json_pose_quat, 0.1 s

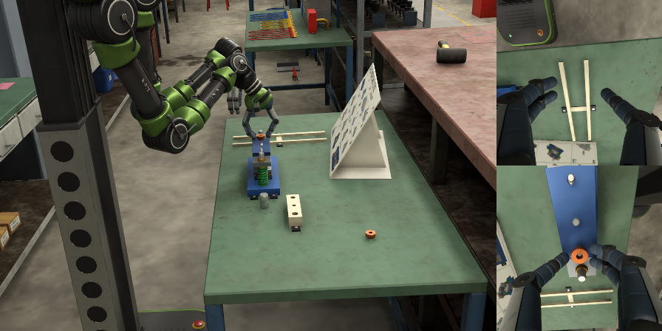R 424 175 139, 0 0 -100, -100 1 0, 29, tips 0 -24 145, 12 23 147, -12 23 147. L 340 462 140, 0 0 -100, 18 98 0, 65, tips 0 42 145, 12 -40 146, -12 -40 146. Base. Camera 440 -1569 822, -3 91 -41, 100 1 -6
{"right": {"position": [0.424, 0.175, 0.139], "rotation": [0.001, 0.703, -0.711, 0.000], "gripper": 0.029, "thumb": [0.000, -0.024, 0.145], "index": [0.012, 0.023, 0.147], "middle": [-0.012, 0.023, 0.147]}, "left": {"position": [0.340, 0.462, 0.140], "rotation": [0.000, -0.088, -0.996, 0.002], "gripper": 0.065, "thumb": [0.000, 0.042, 0.145], "index": [0.012, -0.040, 0.146], "middle": [-0.012, -0.040, 0.146]}, "base": [0.000, 0.000, 0.000]}

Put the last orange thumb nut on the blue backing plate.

{"right": {"position": [0.425, 0.172, 0.159], "rotation": [0.002, 0.700, -0.714, 0.000], "gripper": 0.035, "thumb": [0.000, -0.028, 0.145], "index": [0.012, 0.027, 0.147], "middle": [-0.012, 0.027, 0.147]}, "left": {"rotation": [0.001, -0.088, -0.996, 0.003], "index": [0.012, -0.041, 0.146], "middle": [-0.012, -0.041, 0.146]}}
